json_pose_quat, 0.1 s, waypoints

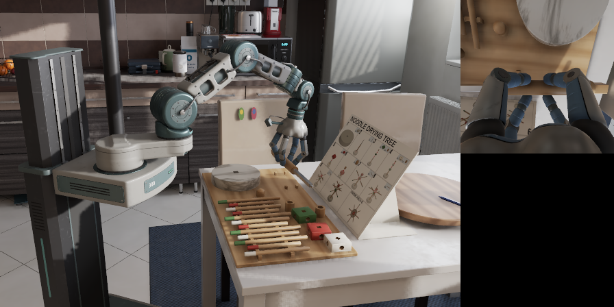R 443 457 850, -11 -10 -99, 15 98 -12, 39, tips 0 -29 156, 29 0 156, 0 29 156, -29 0 157. Base. Camera 816 -1087 1439, -34 88 -34, 93 36 1
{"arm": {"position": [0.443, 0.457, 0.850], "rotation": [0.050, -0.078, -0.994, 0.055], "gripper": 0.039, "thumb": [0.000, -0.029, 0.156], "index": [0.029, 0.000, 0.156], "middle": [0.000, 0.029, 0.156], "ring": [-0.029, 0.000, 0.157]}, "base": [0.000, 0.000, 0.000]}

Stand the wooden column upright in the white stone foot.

{"arm": {"position": [0.420, 0.447, 0.874], "rotation": [-0.126, 0.009, -0.992, -0.011], "gripper": 0.025, "thumb": [0.000, -0.006, 0.145], "index": [-0.007, 0.000, 0.135], "middle": [0.000, -0.007, 0.135], "ring": [0.008, 0.000, 0.134]}, "base": [0.000, 0.000, 0.001]}
